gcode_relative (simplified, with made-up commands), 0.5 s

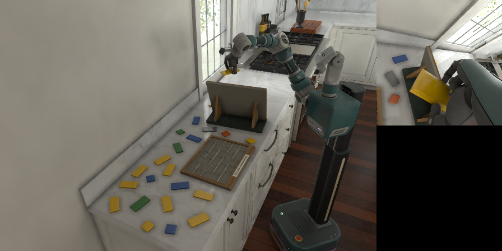R 491 -276 458, -5 1 -100, 9 -100 -1, 26, tips 16 19 107, 16 75 108, 6 45 63, -10 42 56, -22 41 51. Base. Camera 1062 1111 1110, -18 -81 -55, -96 26 -6

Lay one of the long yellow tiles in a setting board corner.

G91 G1 X12.6 Y25.0 Z-21.4 A-0.5 B0.9 C0.0 S10.5
M100 (base) 0.2 0.2 0.0
